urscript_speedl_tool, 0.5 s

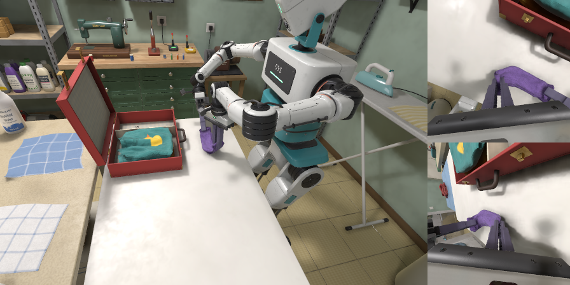R -4 648 898, 17 67 -73, 1 74 68, 4. L 61 631 757, 4 100 -4, -71 6 70, 9. Base. Camera 681, 4 63 78, 100 -7 0

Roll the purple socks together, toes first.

speedl(in_tool([0.000, 0.000, 0.000, 0.00, 0.00, 0.00]), a=5) # right
rq_move(255) # right
speedl(in_tool([0.000, 0.034, -0.021, 0.27, 0.00, 0.07]), a=5) # left
rq_move(239) # left
set_base([0.000, 0.000, 0.000])
